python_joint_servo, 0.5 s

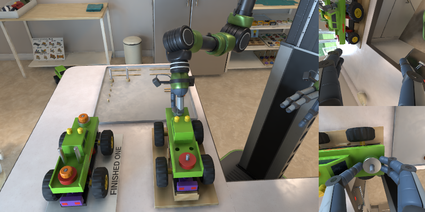R joints -3 7 103 29 -85 133, 536 -144 1066, -1 -2 -100, -58 -82 3, 37, tips 0 -28 145, 12 25 146, -12 25 147. L joints -21 -40 145 0 -100 1, 298 141 1100, 65 -24 -72, -68 25 -69, 126, tips 0 75 145, 12 -74 147, -12 -74 147. Torso joints 831. Base. Camera 965 287 1567, -49 -61 -63, -78 63 0
right.servo_j([-0.058, 0.126, 1.806, 0.508, -1.483, 2.315])
right.gripper.move(0.037)
right.move_thumb(0.000, -0.028, 0.145)
right.move_index(0.012, 0.025, 0.146)
right.move_middle(-0.012, 0.025, 0.147)
left.servo_j([-0.360, -0.704, 2.523, -0.002, -1.748, 0.010])
left.gripper.move(0.126)
left.move_thumb(0.000, 0.075, 0.145)
left.move_index(0.012, -0.074, 0.147)
left.move_middle(-0.012, -0.074, 0.147)
torso.move(0.831)
base.move(0.000, 0.000, 0.000)

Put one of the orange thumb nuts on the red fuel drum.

right.servo_j([-0.053, 0.138, 1.868, 0.506, -1.550, 2.347])
right.gripper.move(0.039)
right.move_thumb(0.000, -0.028, 0.146)
right.move_index(0.012, 0.026, 0.147)
right.move_middle(-0.012, 0.026, 0.147)
